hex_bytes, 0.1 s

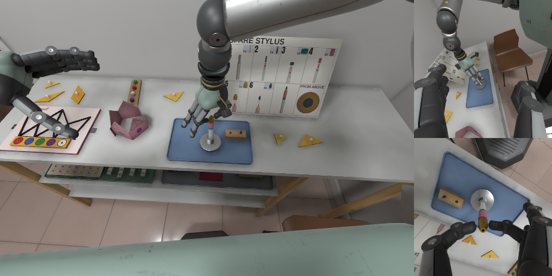R 14 458 382, -1 100 0, -88 -1 -48, 19, tips 0 -20 129, 23 79 144, 0 17 130, -23 86 142. L -246 242 263, 93 36 3, -13 40 -91, 126, tips 0 76 145, 23 -74 147, 0 -74 147, -23 -74 147. Camera 603, 0 83 56, 100 0 0

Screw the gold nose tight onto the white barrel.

80280280480B7F655DD128008107FF80085F7C78008008008008117F1800800800800800800000800800800800800800800800800800800800
